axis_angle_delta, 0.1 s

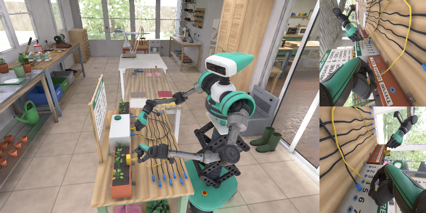R 648 1 94, 70 2 -71, -2 100 1, 0, tips 18 40 106, 19 50 107, 6 45 63, -10 42 56, -22 42 51. L 645 301 106, 71 0 -71, 0 100 -1, 0, tips 18 -42 105, 19 -49 107, 6 -45 63, -10 -42 56, -22 -42 51. Base. Camera 641 1030 864, -14 -86 -49, -99 14 3

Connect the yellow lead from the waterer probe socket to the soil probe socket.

right position: 1.1 -0.1 0.0; rotation: 0.16 -0.58 -0.80 0.2; gripper: 0.1; thumb: 0.4 2.1 -1.5; index: 0.5 -1.8 -1.5; middle: 0.0 0.0 0.1; ring: 0.0 0.1 0.0; little: 0.1 -0.1 0.0
left position: 1.1 0.0 0.0; rotation: -0.08 -0.66 0.75 0.3; thumb: 0.3 -2.0 -1.4; index: 0.5 1.8 -1.6; middle: 0.0 0.1 0.1; ring: 0.0 -0.1 -0.1; little: 0.1 0.1 0.0
base: 0.0 0.0 0.0
